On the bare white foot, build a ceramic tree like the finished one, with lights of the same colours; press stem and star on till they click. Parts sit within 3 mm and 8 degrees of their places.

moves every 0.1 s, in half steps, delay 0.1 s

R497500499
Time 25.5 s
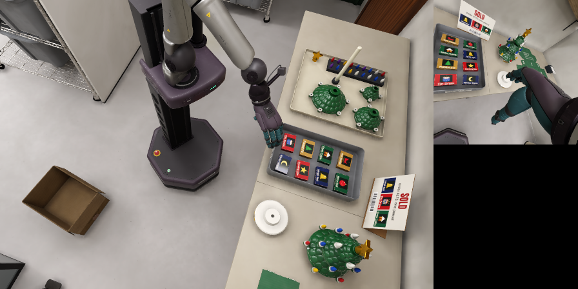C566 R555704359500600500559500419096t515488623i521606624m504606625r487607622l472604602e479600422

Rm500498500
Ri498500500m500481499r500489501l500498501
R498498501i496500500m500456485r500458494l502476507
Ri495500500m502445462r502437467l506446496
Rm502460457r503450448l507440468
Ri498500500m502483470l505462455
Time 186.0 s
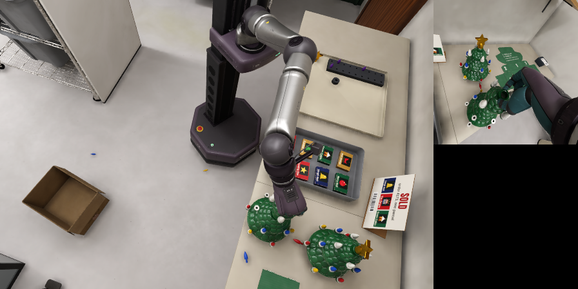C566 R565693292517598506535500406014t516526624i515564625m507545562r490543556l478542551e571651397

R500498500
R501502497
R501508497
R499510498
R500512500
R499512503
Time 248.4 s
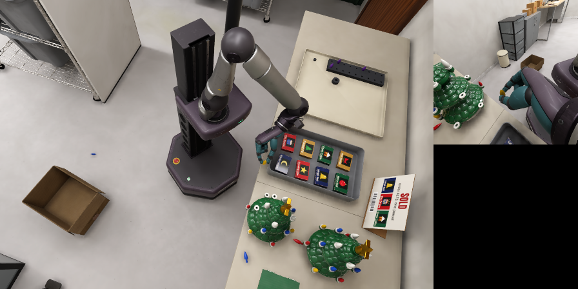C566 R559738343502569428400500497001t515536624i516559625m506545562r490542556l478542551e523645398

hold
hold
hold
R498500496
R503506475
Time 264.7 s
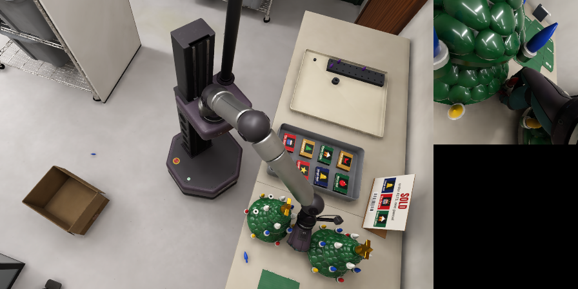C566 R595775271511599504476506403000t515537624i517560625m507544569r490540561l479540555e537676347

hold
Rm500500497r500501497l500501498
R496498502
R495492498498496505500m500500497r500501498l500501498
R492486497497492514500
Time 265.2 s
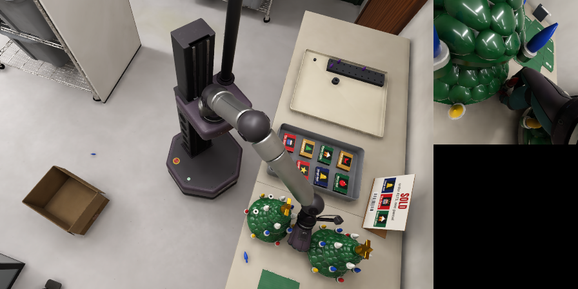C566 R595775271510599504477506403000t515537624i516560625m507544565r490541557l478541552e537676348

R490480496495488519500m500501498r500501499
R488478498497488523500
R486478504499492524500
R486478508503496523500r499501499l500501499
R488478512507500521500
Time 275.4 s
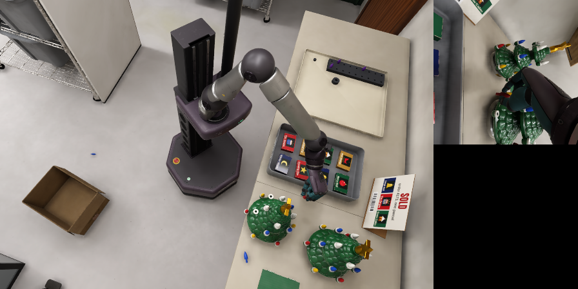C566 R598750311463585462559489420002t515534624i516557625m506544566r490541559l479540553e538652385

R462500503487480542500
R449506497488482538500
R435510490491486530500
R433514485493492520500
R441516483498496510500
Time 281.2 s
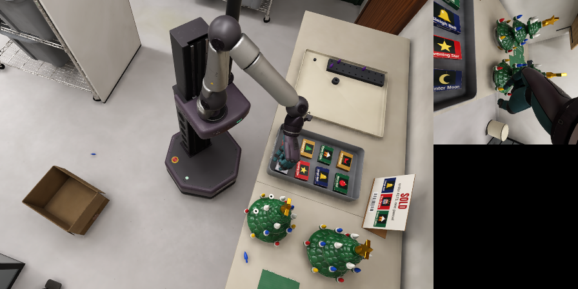C566 R567738340455587478543500410014t515526624i515568625m507543574r490540566l479539560e507644409

B454473454
B453473453
B459476458
B469482468
B482490481
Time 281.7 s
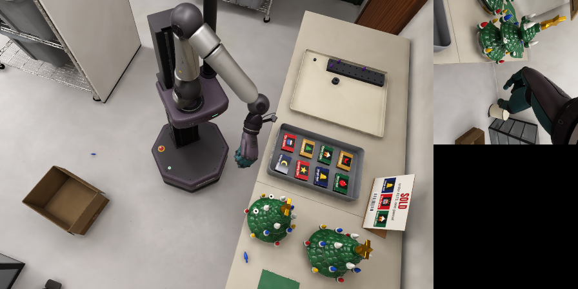C566 R528738343453587486529500404014t515526624i515568625m507543574r490540566l479539560e482644419

B495497492
B502498493
B504495485
B503490473
B502486464
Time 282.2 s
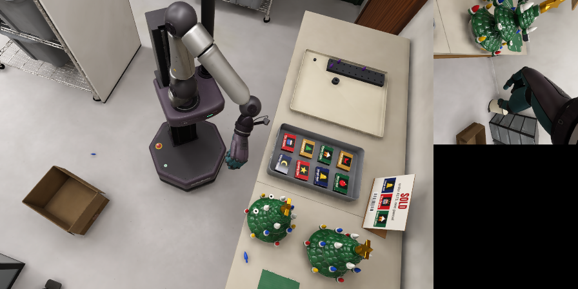C566 R521738339452587488523500403014t515526624i515568625m507543574r490540566l479539560e478644418

B502483455
B503480448
B504477441
B504475435
B504474429
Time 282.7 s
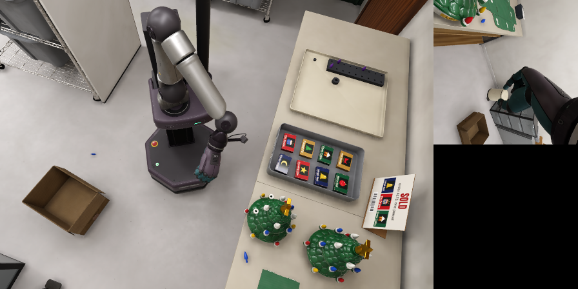C566 R489738325450587499503500400014t515526624i515568625m507543574r490540566l479539560e464644412

B504473425
B504471422
B504470420
B505470418
B505470419
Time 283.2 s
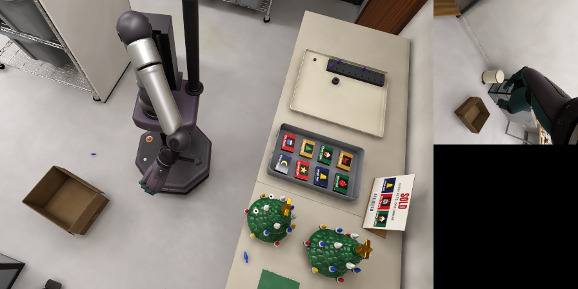C566 R441738318452587513473500404014t515526624i515568625m507543574r490540566l479539560e442644408

R499498502 B505470420
B504471423
B504473427
B504475432
B504477437
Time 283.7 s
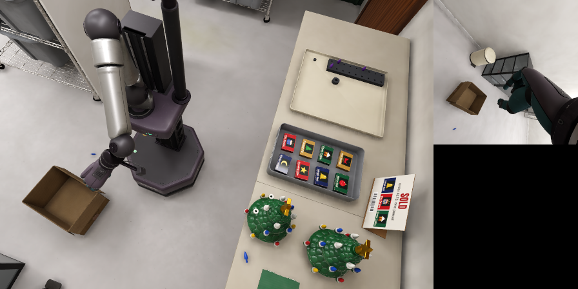C566 R394738324458587526447500415014t515526624i515568625m507543574r490540566l479539560e421644410

B503479443
B503482451
B503485459
B503488468
B502491477
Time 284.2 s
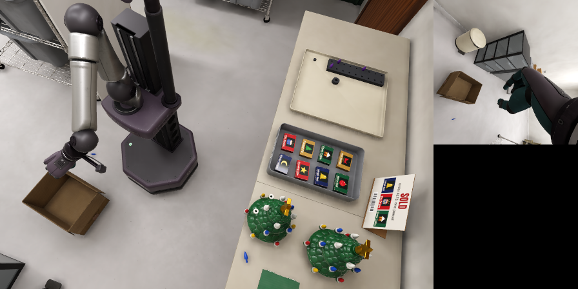C566 R367738334463587533433500426014t515526624i515568625m507543574r490540566l479539560e409644414

B501495487
hold
hold
hold
hold
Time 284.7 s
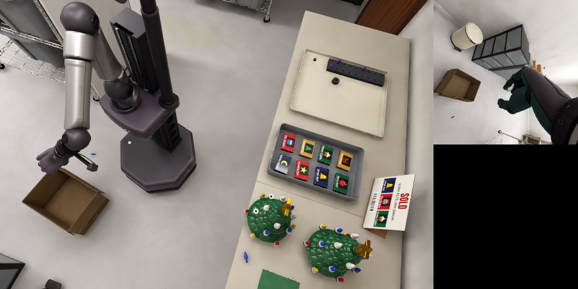C566 R364738336464587534431500427014t515526624i515568625m507543574r490540566l479539560e407644415

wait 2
R494502502498502500500
R486508503496508498500
R472516504494516498500
R456524505492524499500
R440534508488532497500
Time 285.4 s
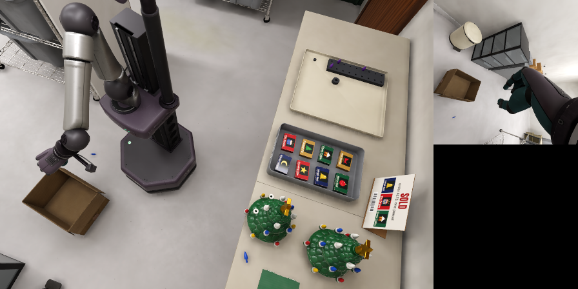C566 R362740336466588534428499431014t515526624i515568625m507543574r490540566l479539560e406644412

R425544511484540497500
R409556518480550497500e456512443
R396566527478558499500e442518438
R384576540474564500500e430524437
R375586555472570502500e420530437
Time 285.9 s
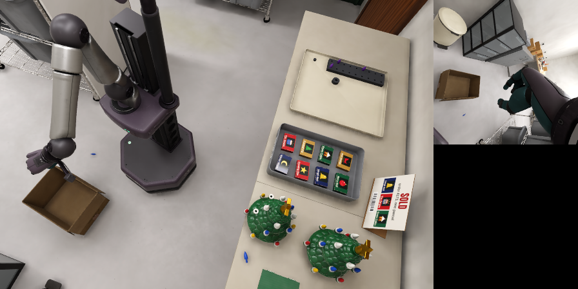C566 R345750339479592532409493458014t515526624i515568625m507543574r490540566l479539560e397647401

R368596569468574504500e408536442
R365606585468578506500e396544447
R367614601466582508500e387554458
R372620619467586510500e378562468
R381626636465586512500e373570485
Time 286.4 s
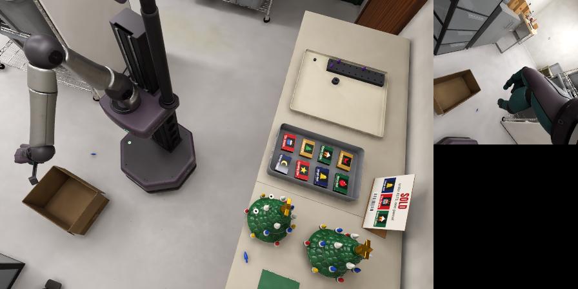C566 R319771354490598519402487513014t515526624i515568625m507543574r490540566l479539560e376656390

R394632652467588514500e370578499
R407634665467586516500e369586515
R420636676471584520500e372594529
R434636683473582522500e376600540
R451634686477578522500e385604552
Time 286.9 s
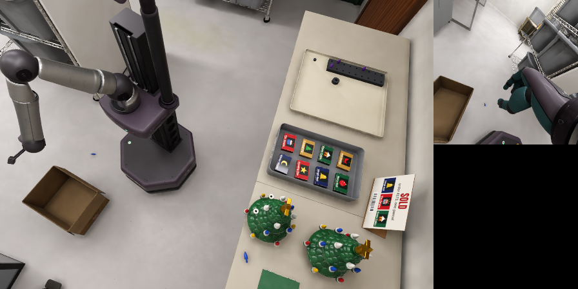C566 R298799385487599504429488570014t515526624i515568625m507543574r490540566l479539560e349673393

R470628684479574521500e398604561
R490622677481568521500e411604570
R507616666483562521500e425600573
R520606651485556519500e437596574
R531596634487552517500e451586570
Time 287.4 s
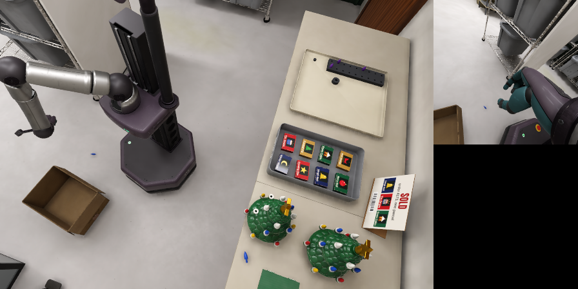C566 R292822418474597500469492595014t515526624i515568625m507543574r490540566l479539560e333690404

R536584616489546515500e462576563
R539572598491538513500e472568558
R535558578493530511500
R530542558495524508500
R523528539496516504500
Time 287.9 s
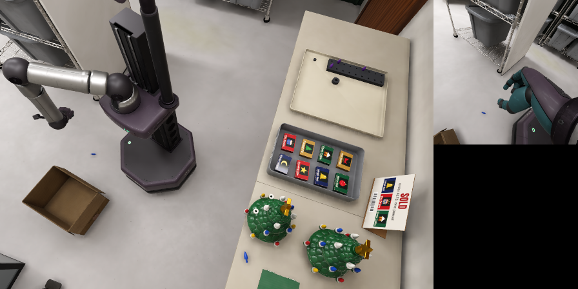C566 R299841442464593502502499600014t515526624i515568625m507543574r490540566l479539560e325708419

R513514521
hold
hold
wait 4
R504498498
hold
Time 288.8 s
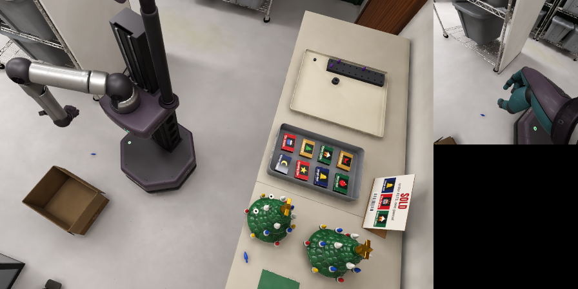C566 R301844446463593503507500600014t515526624i515568625m507543574r490540566l479539560e324709420

hold
hold
hold
R502502500
R502506500
R502514500e500516502
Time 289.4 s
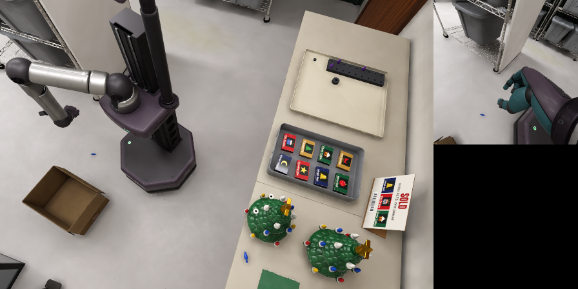C566 R301844446463593503507500600014t515526624i515568625m507543574r490540566l479539560e324709420

R500522500e500524502
R500530500e500532502
R500538500e500538500
R502546500e500548500
R502554500e500556500
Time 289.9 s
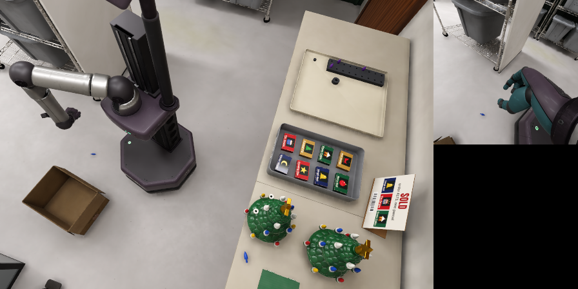C566 R301851446463593503507500600014t515526624i515568625m507543574r490540566l479539560e324717420

R502562500e498562500
R502564502e498564500
R502562502e498562500
R502556502e500558500
R500554500e500556500
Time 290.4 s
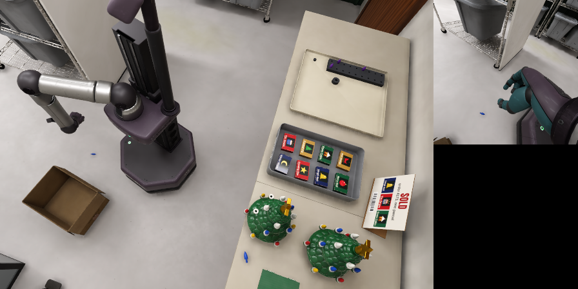C566 R301863446463593503507500600014t515526624i515568625m507543574r490540566l479539560e324729420

R500554500e500556500
R500554500e500556500
R502556500e500558500
R502556500e500558500
R502554500e500556500
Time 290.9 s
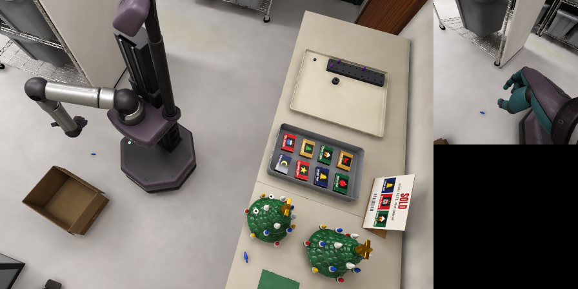C566 R301875446463593503507500600014t515526624i515568625m507543574r490540566l479539560e324741420

R502552500e500554500
R502550500e500552500
R502550500e500552500
R500550500e500552500
R500550500e500552500
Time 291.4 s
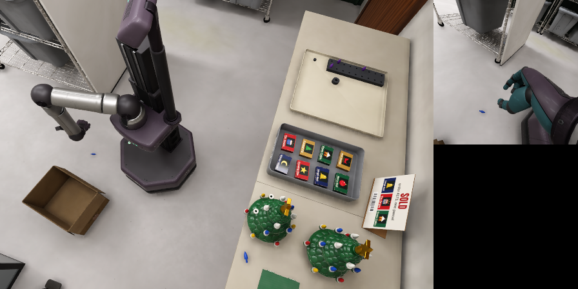C566 R301886446463593503507500600014t515526624i515568625m507543574r490540566l479539560e324752420

R500550500e500552500
R502552500e500552500
R502552500e500552500
R502552500e500552500
R500550502e500552500
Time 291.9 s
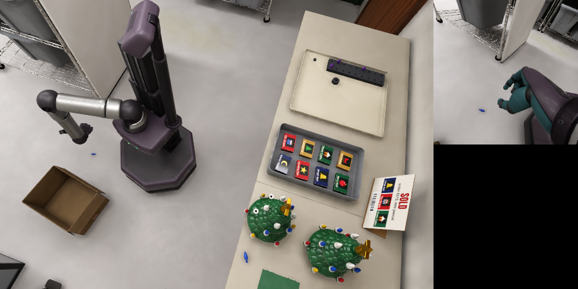C566 R301897446463593503507500600014t515526624i515568625m507543574r490540566l479539560e324763420

R500550502e500552500
R500550502e500552500
R502550500e500552500
R502550500e500552500
R502548500e500550500
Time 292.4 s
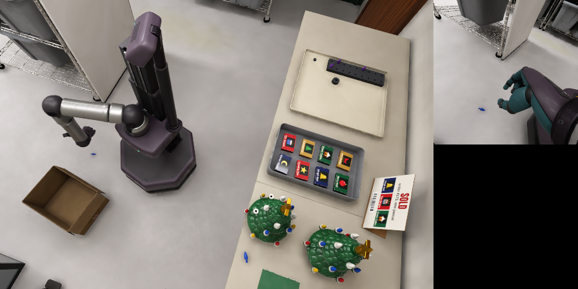C566 R301907446463593503507500600014t515526624i515568625m507543574r490540566l479539560e324773420

R500548500e500550500
R500548500e500548500
R500546500e500548500
R500546500e500548500
R500544500e500546500
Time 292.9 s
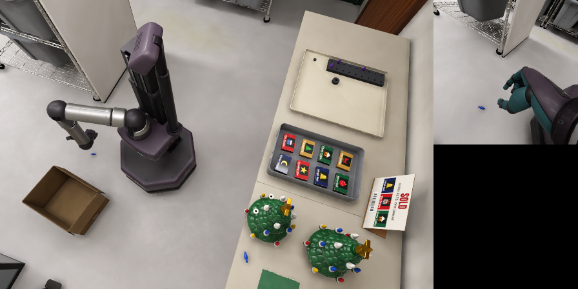C566 R301917446463593503507500600014t515526624i515568625m507543574r490540566l479539560e324783420

R500544500e500546500
R502544500e500546500
R502544500e500544500
R502544500e500546500
R500544500e500544500
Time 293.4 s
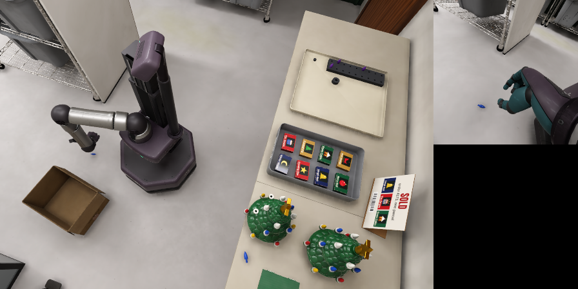C566 R301927446463593503507500600014t515526624i515568625m507543574r490540566l479539560e324792420

R500544500e500546500
R500544500e500546500
R500542500e502544500
R500546500e502546500
R502544500e502546500
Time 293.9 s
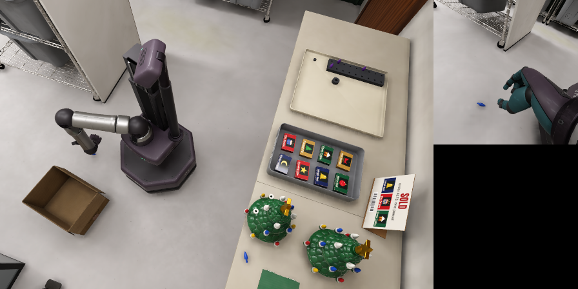C566 R301936446463593503507500600014t515526624i515568625m507543574r490540566l479539560e324802420

R502542500e502544500
R500534500e502536500
R500528500e502528500
R500518500
hold
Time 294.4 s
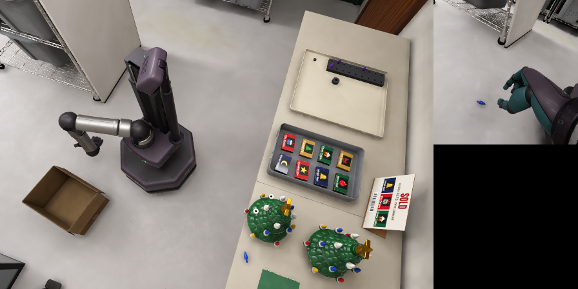C566 R301943446463593503507500600014t515526624i515568625m507543574r490540566l479539560e324809420

hold
hold
R496528500500500506500
R488556501499500514500
R482586501499498520500
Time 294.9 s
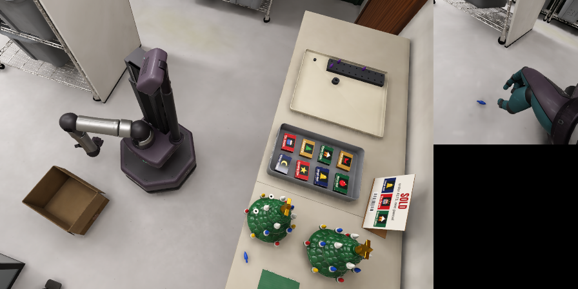C566 R300947446461592503507500600014t515526624i515568625m507543574r490540566l479539560e323813420

R478604501500496526500
R474614502502496528500
R470616502502496530500
R466612502502498528500
R464604502500498526500
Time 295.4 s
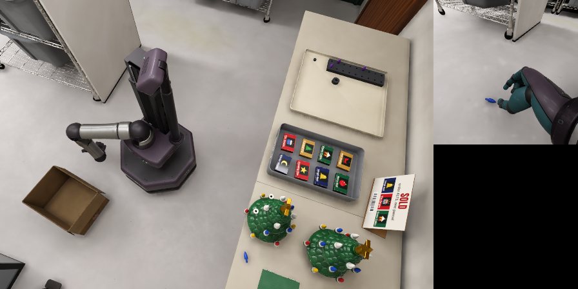C566 R294969446444583502504500600014t515526624i515568625m507543574r490540566l479539560e322840418

R466582502
R472556502
R482528499500498504500
hold
hold
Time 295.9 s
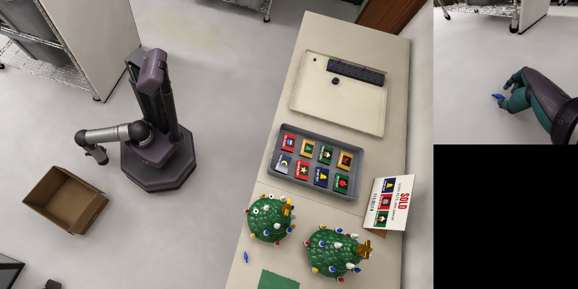C566 R288980446438579502504500600014t515526624i515568625m507543574r490540566l479539560e325854418

R498500500
hold
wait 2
R492512501
R484522501
R480526501500498500500
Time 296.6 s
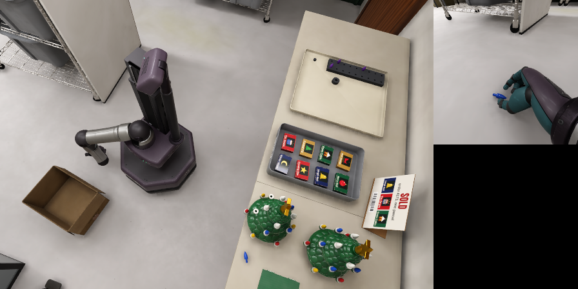C566 R287982446438579502503500600014t515526624i515568625m507543574r490540566l479539560e325856418

R480522501
R488514501
hold
hold
hold
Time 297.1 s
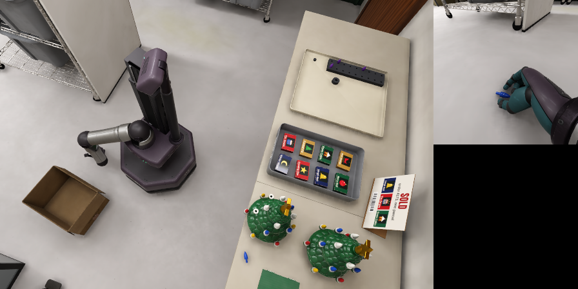C566 R285985447438579501502500600014t515526624i515568625m507543574r490540566l479539560e326859418

Rt500505500i500495500
hold
Rt499505500i500495500
Rt500505500i501494500
Rt500504500i501494500
Rt500505500i501494500
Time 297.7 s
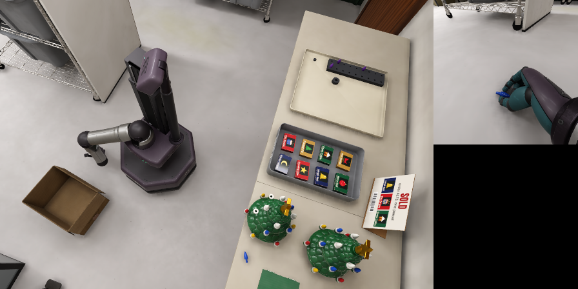C566 R285985447438579501502500600003t515533625i516560626m507543574r490540566l479539560e326859418

Rt500501499i500498499
Rt500507498i501493498m500500499r500500499l500500499
Rt501512496i502488495m500500497r500500497l500500497
Rt501515495i502486495
Rm500500497r500500497l501500497
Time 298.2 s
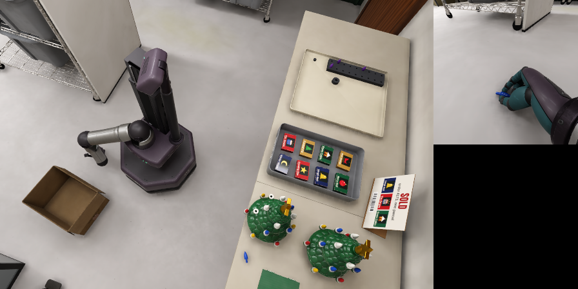C566 R285985447438579501502500600001t515535624i516557625m507543572r490540563l479539557e326859418

Ri502486495m500500497r500500497l501501498
Rm500500497l501501498
Rm500500497r500500497l500500498
hold
Rm500500497r500500497l500500498
R500494500
R504472500m500500497r499501498l500501498
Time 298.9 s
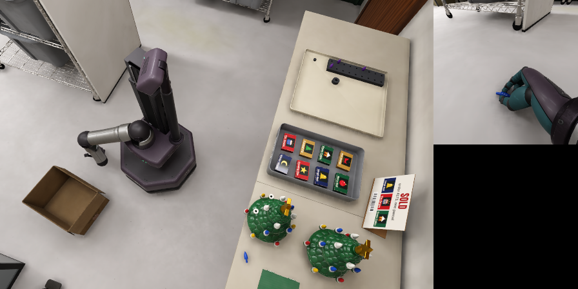C566 R285985447438579501502500600001t515535624i516557625m507544566r491540558l479540553e326859418

R508442499
R512406499
R516378499m500501498r500502499l500501499
R518360499e480362505
R520354499
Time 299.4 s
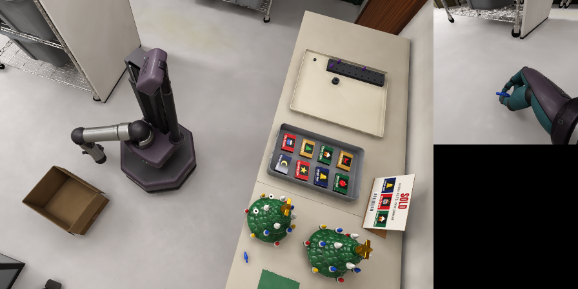C566 R287967446438579501502500600001t515535624i516558625m507545563r490542556l478542551e322841418

R520352499
R518352495
R509354487500498500500
R498362476500494500500
R481380463502480502500
